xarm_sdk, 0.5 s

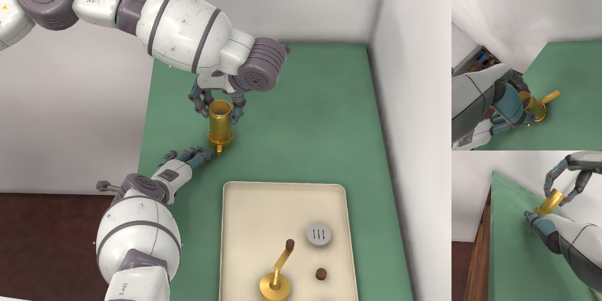R 712 -16 762, 16 12 -98, 81 56 19, 35, tips 73 128 92, 38 177 120, 6 190 125. L 861 82 899, 0 0 -100, 57 -82 0, 44, tips 21 -21 153, 30 -85 154, 5 -86 154. Base. Camera 489 -814 1937, 25 58 -77, 92 -39 1
right.set_servo_cartesian([712.2, -16.3, 762.4, 168.8, -0.4, 124.7])
right.set_gripper_position(252)
right.move_thumb(72.8, 127.7, 92.0)
right.move_index(38.1, 177.0, 119.7)
right.move_middle(6.4, 189.7, 125.5)
left.set_servo_cartesian([860.8, 82.5, 899.2, 179.8, -0.1, 34.9])
left.set_gripper_position(318)
left.move_thumb(21.3, -20.7, 153.1)
left.move_index(30.2, -85.4, 154.2)
left.move_middle(5.4, -85.7, 154.0)
base.move(0.0, 0.0, 0.0)

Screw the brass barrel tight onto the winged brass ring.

right.set_servo_cartesian([710.7, -16.7, 758.6, 170.3, -0.7, 124.6])
right.set_gripper_position(230)
right.move_thumb(72.7, 127.8, 91.9)
right.move_index(38.2, 176.8, 119.9)
right.move_middle(5.2, 183.8, 130.6)
left.set_servo_cartesian([865.5, 80.8, 892.9, 179.9, -0.1, -22.4])
left.set_gripper_position(206)
left.move_thumb(23.2, -50.2, 147.0)
left.move_index(29.2, -67.4, 149.2)
left.move_middle(6.4, -75.7, 151.0)
base.move(-0.1, -0.1, 0.0)
